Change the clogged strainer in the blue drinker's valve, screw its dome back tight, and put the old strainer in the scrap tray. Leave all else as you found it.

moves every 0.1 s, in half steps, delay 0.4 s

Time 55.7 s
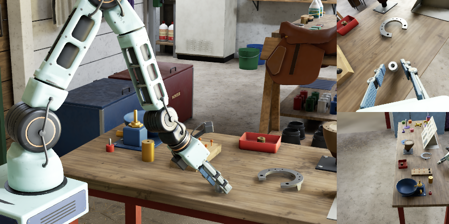C516 R535661617556576533551500414052e461527592

hold
R500500500500500500496
hold
hold
hold
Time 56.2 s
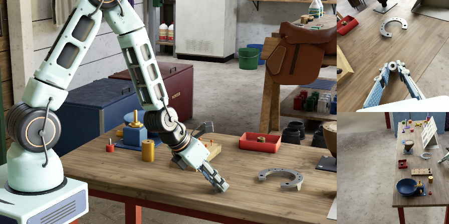C516 R535661617556576533551500414026e461527592

hold
R496478505500498500500
R490458515500494500500
R476446538498488501500
R462446561497486502500
R451448577496484500500
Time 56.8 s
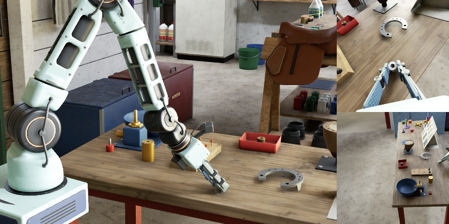C516 R535661617556576533551500414026e461527592

R448456581497484499500
R448462583498484501500
R446464584498484501500
R445466583500484500500
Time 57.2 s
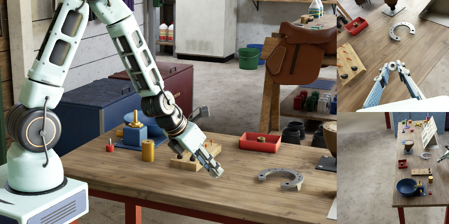C516 R531652623554576536556499417026e450521586

R445468583501484502500
R444470585501484502500
R444472585500484500500
R441474585500484500500
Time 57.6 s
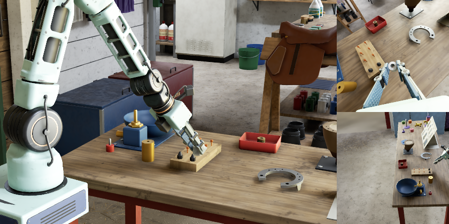C516 R519642643549578540567497426026e440518585

R440474586501484502500
R440476583501484502500
R440480583503484501500
R440480586503484501500
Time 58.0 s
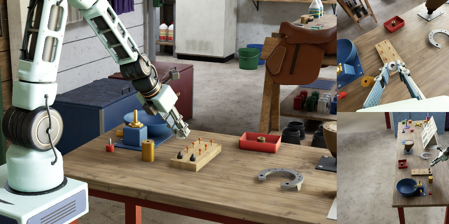C516 R508635659544578545574497433026e434517585

R440482586503484501500
R440484583503484501500
R437484585504484500500
R439490584504484500500
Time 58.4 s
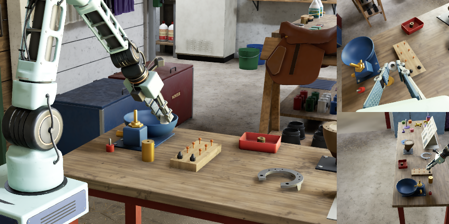C516 R494629680537578551582498443026e433518588

R443494579504484500500
R456506562503486501500
R470514539503490501500
R485510518503494501500
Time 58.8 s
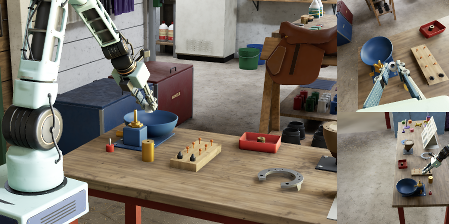C516 R481626698531577556588499453026e433519594

hold
hold
hold
hold
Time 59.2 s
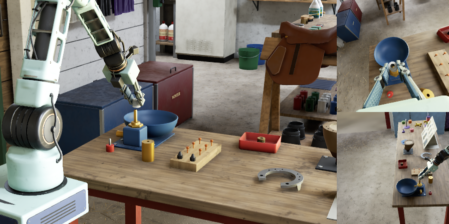C516 R471627712525576560592500462026e434522602

hold
R500512500
R500524500
R501534502
R500538500
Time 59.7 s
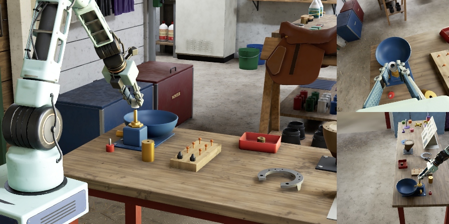C516 R470627713524576561593500463026e434522602

R500540500
R500534500
R500524500
R500520500
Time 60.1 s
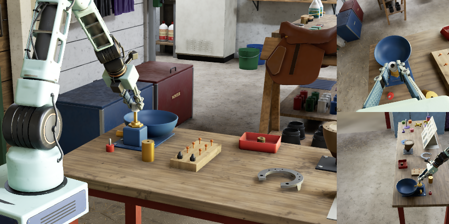C516 R471630713525576561593500462026e433523605

R500512500
hold
hold
hold
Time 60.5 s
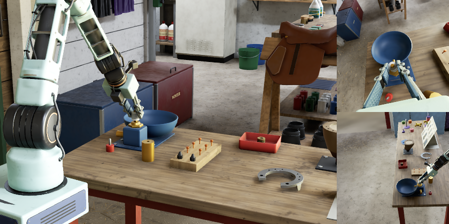C516 R470638713524576561593500463026e431526610

hold
R502502499500500500528
hold
hold
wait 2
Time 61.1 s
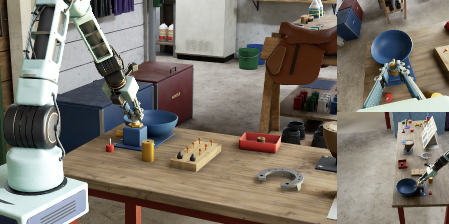C516 R470640713524576561593500463026e430526611

hold
hold
hold
R493488488503496501500
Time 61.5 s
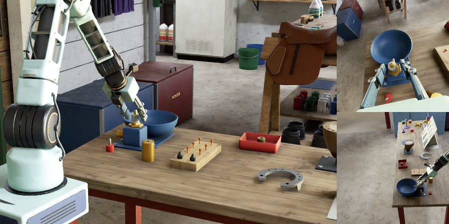C516 R471640713524576561593500463054e431526611

R486478469505492501500
R478488448511488503500
R468512433513484502500
R458532432512480500500
R451542439509480499500e497498499
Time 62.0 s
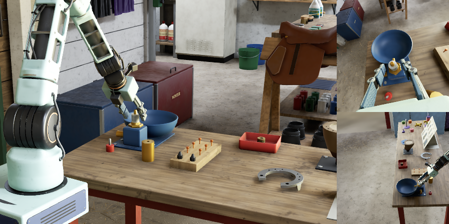C516 R470639712524575561593500464054e431525610

R444550450507478496500e499506514
R442550458505478492500
R453542472503482493500
R470530485502486496500
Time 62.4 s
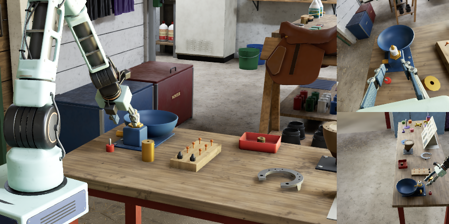C516 R462642697514569571597504477054e429522602

R484518493
R495506499
hold
hold
